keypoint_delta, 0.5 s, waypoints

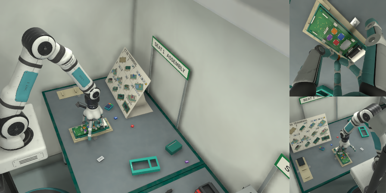R -210 1113 1053, 0 100 0, 98 0 22, 7, tips 0 -12 134, 100 -32 139, 8 9 133, -7 8 132, -100 -32 139. Base. Camera 1182, 5 64 77, 100 -7 0

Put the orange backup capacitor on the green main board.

R438514517504500505491501495t500503497i500500500m498496497r501499499l500500500 B500500500
